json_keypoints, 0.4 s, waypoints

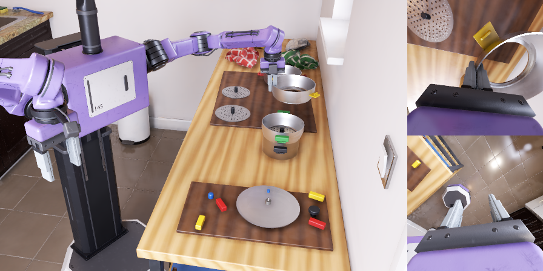R 483 -399 358, -1 0 -100, 8 -100 0, 60. L 397 592 178, 7 5 -100, 80 59 8, 7. Base. Camera 1181 -736 871, -56 64 -52, 75 66 0
{"right": {"points": [484.1, -398.8, 477.6, 480.0, -358.7, 357.7, 486.8, -438.8, 357.6]}, "left": {"points": [389.4, 586.1, 298.0, 408.0, 599.6, 179.4, 386.5, 583.8, 177.3]}, "base": [0.0, 0.0, 0.000]}

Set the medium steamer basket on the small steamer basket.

{"right": {"points": [483.5, -399.7, 477.5, 479.6, -359.6, 357.6, 486.3, -439.6, 357.5]}, "left": {"points": [415.1, 544.1, 348.9, 435.4, 544.5, 230.2, 415.5, 544.1, 228.5]}}
